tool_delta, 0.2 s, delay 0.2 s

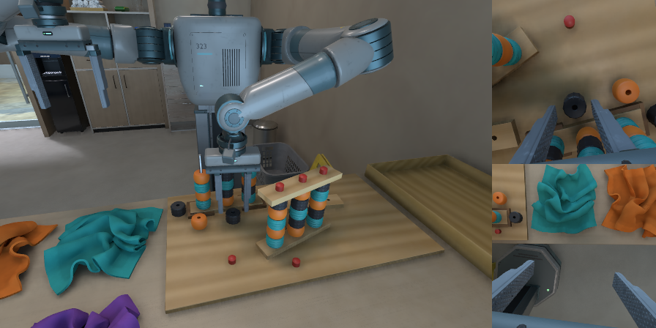R -413 183 628, 0 100 0, -99 0 -11, 128. L -27 436 552, 0 100 0, -99 0 -11, 56. Base. Camera 495, 1 48 87, 100 -2 0

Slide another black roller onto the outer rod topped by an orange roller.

R500500500500500500500 L501501531500500500500 B500500500
